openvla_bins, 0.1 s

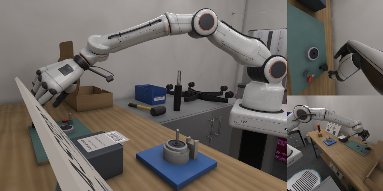R -356 42 665, -61 69 39, -33 23 -92, 40, tips 21 24 177, 21 109 178, 9 61 105, -14 57 94, -30 56 84. Base. Camera 291, 3 -98 -21

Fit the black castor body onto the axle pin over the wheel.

118 134 134 127 132 132 76 128 128 128 128 128 128 128 128 128 128 128 128 128 128 128 128 128 128
